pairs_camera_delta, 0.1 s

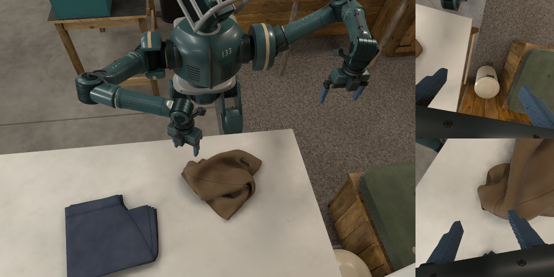R -76 35 1110, 0 57 82, 88 39 -27, 70. L 453 -141 1072, 0 58 82, 99 -10 7, 110. Base. Camera 1086, 0 -58 -82

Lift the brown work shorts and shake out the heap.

R: position x=+0 y=+13 z=+17 rotation rx=+0.0 ry=-0.2 rz=-0.1 | L: position x=+0 y=+0 z=+0 | base forward=+0 left=+0 turn_left=+0.0
